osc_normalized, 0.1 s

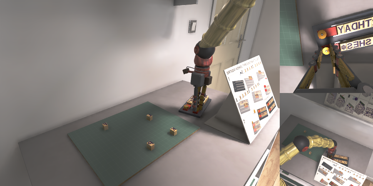R 561 -395 48, 0 0 -100, -10 -100 0, 22. Base. Camera 307 345 445, 59 -70 -40, -77 -64 -1

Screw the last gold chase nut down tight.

[0.000, 0.000, 0.000, 0.000, 0.000, 0.000, 0.75, 0.000, 0.000, 0.000]
